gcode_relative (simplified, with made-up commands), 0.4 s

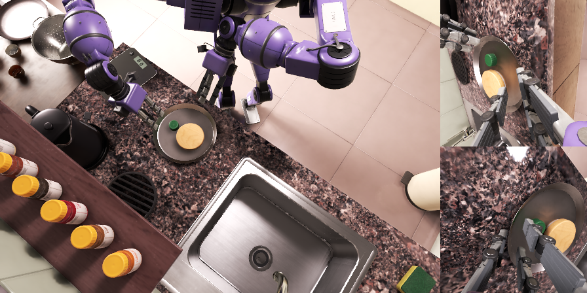R 380 -428 960, 20 35 -91, 46 79 41, 23. L 338 -232 985, 48 -46 -74, -59 45 -67, 23. Camera 804 -252 1888, -29 5 -96, 16 99 0

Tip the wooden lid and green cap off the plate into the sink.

T1 G91 G1 X3.5 Y7.3 Z-19.4
T2 G91 G1 X-0.1 Y0.0 Z0.0
